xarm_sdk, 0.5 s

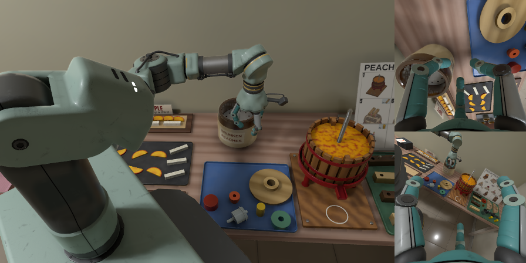R 341 -318 1214, 47 82 -33, 84 -52 -11, 142, tips 0 -82 147, 71 41 147, -71 41 147. L 567 273 933, 0 0 -100, -39 -92 -1, 43, tips 0 30 147, 26 -15 147, -25 -14 146. Base. Camera 38 -217 1606, 39 60 -70, 79 -60 -7
right.set_servo_cartesian([341.3, -318.3, 1214.1, -161.9, -69.8, 41.2])
right.set_gripper_position(850)
right.move_thumb(0.0, -81.8, 146.7)
right.move_index(70.7, 40.8, 146.7)
right.move_middle(-70.7, 40.8, 146.7)
left.set_servo_cartesian([566.7, 273.0, 932.5, -179.7, 0.0, -23.2])
left.set_gripper_position(258)
left.move_thumb(0.0, 29.8, 147.0)
left.move_index(26.1, -14.6, 146.6)
left.move_middle(-25.2, -14.5, 146.2)
base.move(0.0, 0.0, 0.0)

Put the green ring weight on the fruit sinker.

right.set_servo_cartesian([341.3, -318.6, 1214.1, -162.2, -69.9, 41.4])
left.set_servo_cartesian([511.7, 149.6, 893.5, -179.4, 0.1, -18.6])
left.set_gripper_position(257)
left.move_index(26.3, -15.0, 146.5)
left.move_middle(-25.3, -14.6, 146.1)
base.move(-0.2, -0.1, 0.0)
